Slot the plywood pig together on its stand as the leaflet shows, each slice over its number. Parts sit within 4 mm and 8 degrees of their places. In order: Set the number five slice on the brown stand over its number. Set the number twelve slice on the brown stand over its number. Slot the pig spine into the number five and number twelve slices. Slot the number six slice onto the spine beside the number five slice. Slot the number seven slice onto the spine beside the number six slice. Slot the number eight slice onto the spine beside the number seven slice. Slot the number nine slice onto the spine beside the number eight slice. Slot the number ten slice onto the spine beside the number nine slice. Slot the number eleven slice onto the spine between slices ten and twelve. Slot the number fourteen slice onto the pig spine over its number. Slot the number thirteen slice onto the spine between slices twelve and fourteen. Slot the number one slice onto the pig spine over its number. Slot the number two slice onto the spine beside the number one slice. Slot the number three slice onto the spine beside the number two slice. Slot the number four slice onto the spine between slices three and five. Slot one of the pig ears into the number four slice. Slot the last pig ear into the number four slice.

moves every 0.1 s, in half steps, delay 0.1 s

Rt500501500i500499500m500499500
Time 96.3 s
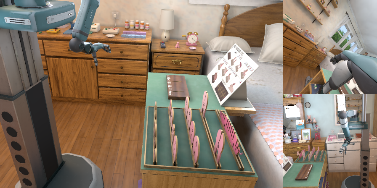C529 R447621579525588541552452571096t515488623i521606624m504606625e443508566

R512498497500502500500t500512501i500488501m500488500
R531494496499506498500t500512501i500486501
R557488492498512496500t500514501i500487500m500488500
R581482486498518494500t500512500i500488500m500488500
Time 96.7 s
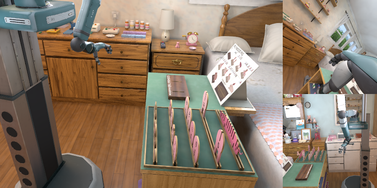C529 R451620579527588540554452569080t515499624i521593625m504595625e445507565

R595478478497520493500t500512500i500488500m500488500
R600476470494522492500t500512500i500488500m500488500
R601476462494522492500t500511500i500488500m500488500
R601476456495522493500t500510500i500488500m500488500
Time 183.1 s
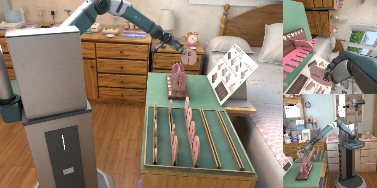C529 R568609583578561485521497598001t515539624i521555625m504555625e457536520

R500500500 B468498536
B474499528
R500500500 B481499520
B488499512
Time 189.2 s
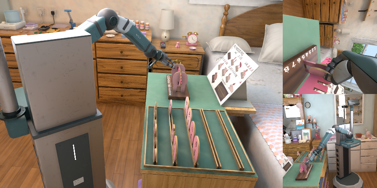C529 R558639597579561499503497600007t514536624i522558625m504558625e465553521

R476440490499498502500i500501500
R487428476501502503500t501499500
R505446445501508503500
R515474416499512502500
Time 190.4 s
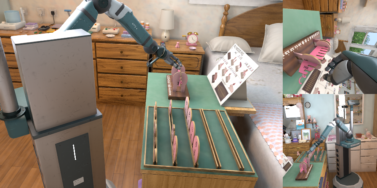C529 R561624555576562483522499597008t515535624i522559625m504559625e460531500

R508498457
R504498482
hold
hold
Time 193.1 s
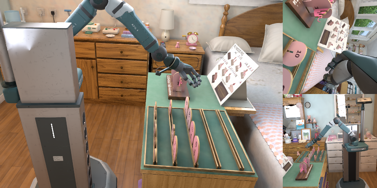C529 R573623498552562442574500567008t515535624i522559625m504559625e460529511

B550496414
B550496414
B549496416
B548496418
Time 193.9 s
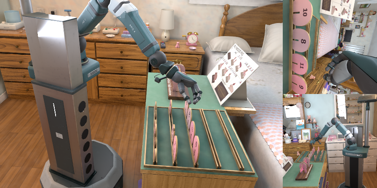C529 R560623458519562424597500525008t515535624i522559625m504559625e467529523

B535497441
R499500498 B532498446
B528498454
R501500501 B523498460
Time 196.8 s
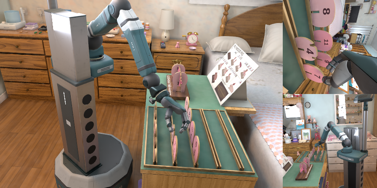C529 R544644438496563422600500495024t515527624i521566625m504567625e480541520

R500544500t500504500i500495500m500495500
R500536500500500500500t500503500i500495500m500495500
R499520502t500503500i500495500m500495500
Rt500503500i500495500m500495500
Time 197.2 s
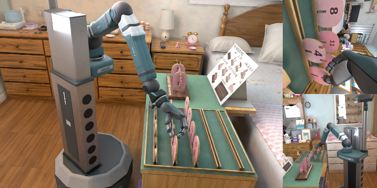C529 R544652438495564423600500494013t515532624i521560625m504561625e482545518

Rt500503501i500495500m500495500
Rt500503501i500494500m500495500
Rt500504500i500494500m500495500
Rt500502499i500498499m500499499
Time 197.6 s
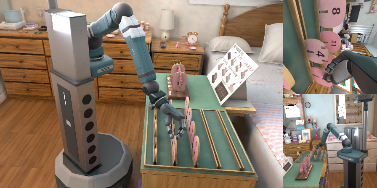C529 R544653438495563423600500494004t515535625i521554626m504554626e483546517

Rt500508497i500496497m500499498
Rt501514495i499492496m500497498
Rt502518494i499490495m500496498
R500498500t502516494m500495498
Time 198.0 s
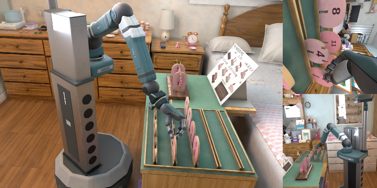C529 R544653438495563423600500494002t515536624i521553626m504553625e483546517

R500490500
R502478501t501515495
R502460501
R500442500
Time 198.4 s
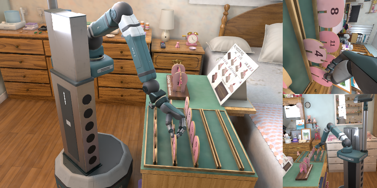C529 R544651438496563423600500494001t515537624i521553626m504553625e482544518

R498420499
R500404500
R506394502
R513396506500498500500
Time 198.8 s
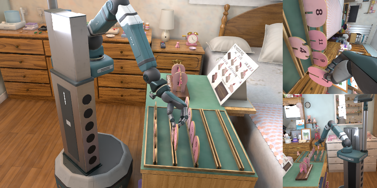C529 R544635438496563423600500494001t515537624i521553626m504553625e477535524

R538410511500494500500
R564428517498490499500
R586452522497488497500
R596466525497486497500
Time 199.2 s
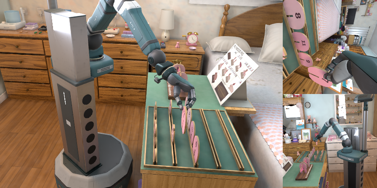C529 R551617440499563422600499498001t515537624i521553626m504553625e474528531

R599474528497486497500
R599474531497486497500
R588480529498488499500
R569484523498490499500
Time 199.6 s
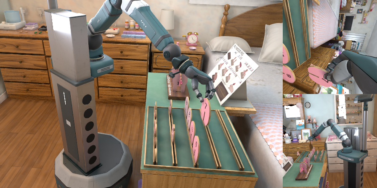C529 R572610445508562422600498508001t515537624i521553626m504553625e481532532

R541490513
hold
hold
R500500503
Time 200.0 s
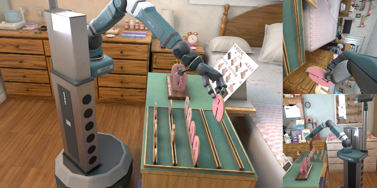C529 R581608448511561422599498513001t515537624i521553626m504553625e485535532

hold
hold
B499500502
B497500507
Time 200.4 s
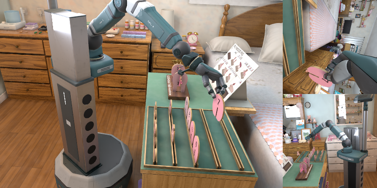C529 R581608448512561422599498513001t515537624i521553626m504553625e485534533

B492500514
B488500522
B483500529
R499500501 B480499536
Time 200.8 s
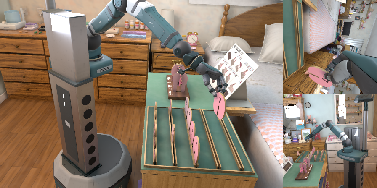C529 R584608452515561422599498517001t515537624i521553626m504553625e484534533

R500500503 B476499544
B472499550
B468499555
R500500500 B465498562
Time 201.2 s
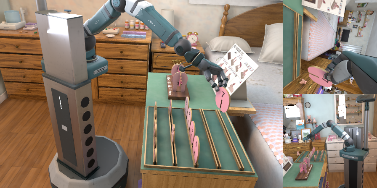C529 R590608466524561425596497529001t515537624i521553626m504553625e481534533

B463498568
B460497572
B458497576
R500498500500500500500 B456497580
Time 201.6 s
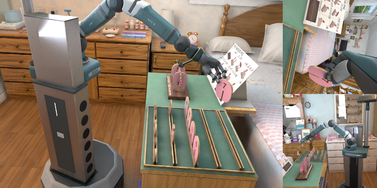C529 R596608487539561431588497547001t515537624i521553626m504553625e476534532

B454497582
R501500502 B453496585
B453496587
B453496587
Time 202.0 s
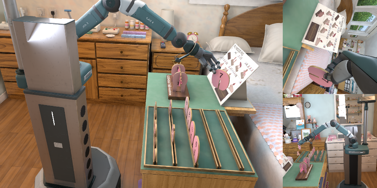C529 R597608514554561442575497567001t515537624i521553626m504553625e470534529

B453496585
B452496586
Rt502514495i499489495m501494497 B453496584
B455496581
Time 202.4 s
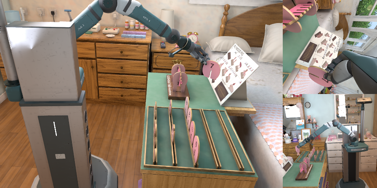C529 R592608543567561458555497583001t515537624i521553626m504553625e465534525

B457496578
B458496575
B460497570
B463497566
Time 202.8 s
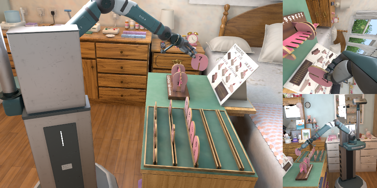C529 R580608567575561474534497594001t515537624i520553625m505553625e462534520

B466497561
R499500502 B469497556
B473498548
B477498540
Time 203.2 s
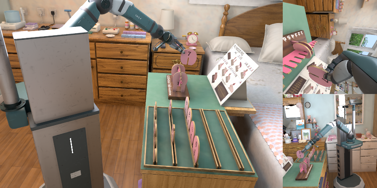C529 R567608584578561489516497599001t515537624i520553625m505553625e459534516

R499500502 B480498534
R500500500 B484499527
R501500498 B488499519
B493499513
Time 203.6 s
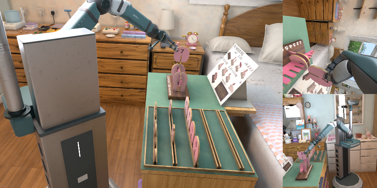C529 R559608592579561497505497600001t515537624i520553625m505553625e459534513

R501500498
hold
R500498500
hold
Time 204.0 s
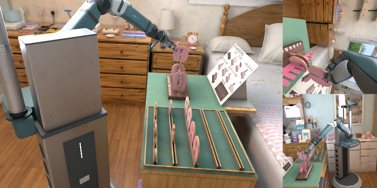C529 R558608593579561498504498600001t515537624i520553625m505553625e459534512

hold
R500500500
hold
hold
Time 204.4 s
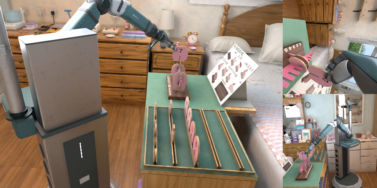C529 R558608594579561499503498600001t515537624i520553625m505553625e459534512

R500516496497498498500
R502530492492496498500
R504538493492496498500
R503532495495498497500
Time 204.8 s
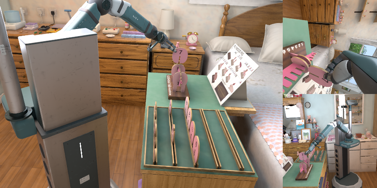C529 R558611593580560498502500600001t515537624i520553625m505553625e460535513

R499520497
hold
hold
hold
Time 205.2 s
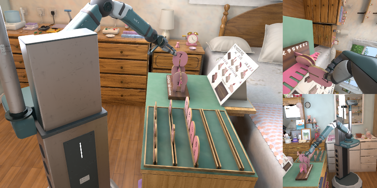C529 R558616593581559498501502600001t515537624i520553625m505553625e461537514

R500500500
R501504498
R501516498
R500526500
R500532500
R500534500
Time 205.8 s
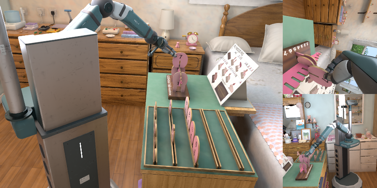C529 R558618592581559498501502600001t515537624i520553625m505553625e462538514

R500532500
R500530500
R500518500
R500506500
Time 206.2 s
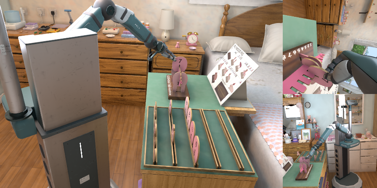C529 R558625592581559497501503600001t515537624i520553625m505553625e463541516

hold
hold
R497502501
R496506500
R497518501
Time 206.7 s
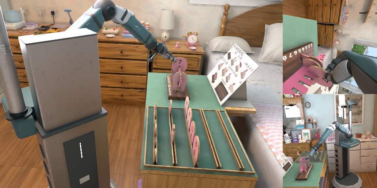C529 R558626592581559498501502600001t515537624i520553625m505553625e464542516

R500530500
R500536500
R500536500
R498538499
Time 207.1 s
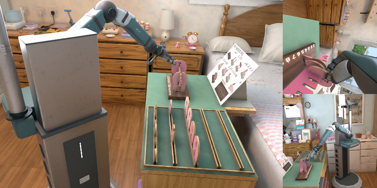C529 R558632593581559498501502600001t515537624i520553625m505553625e465544517

R500534500
R500522500
hold
hold
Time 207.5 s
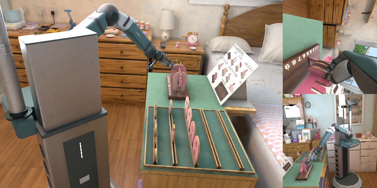C529 R558638592581559498501502600001t515537624i520553625m505553625e467548519

hold
R498500499t501511496i500492497m500495497
R499500497t500504499i500497499m500498499
R498498496t500499500i500501500m500501500
R494494499t500497500i499503500m500503500
